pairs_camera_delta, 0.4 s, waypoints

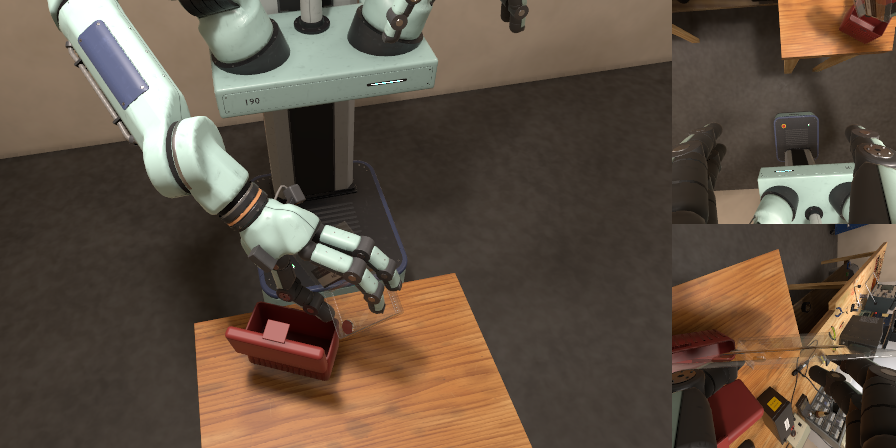R 21 101 712, 69 64 34, 64 -33 -69, 93, tips 0 -62 177, 15 62 178, -15 45 178. L 168 -288 759, 0 64 77, -98 17 -14, 152, tips 0 92 177, 15 -91 178, -15 -91 178. Camera 1673, -1 -64 -77

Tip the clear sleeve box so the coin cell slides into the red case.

R: position x=-27 y=-3 z=+1 rotation rx=+9.2 ry=+12.5 rz=-3.5 grip=-14 thumb thumb_x=+0 thumb_y=+12 thumb_z=+0 index index_x=+0 index_y=-17 index_z=+0 middle middle_x=+0 middle_y=+0 middle_z=+0 | L: position x=+0 y=+0 z=+0
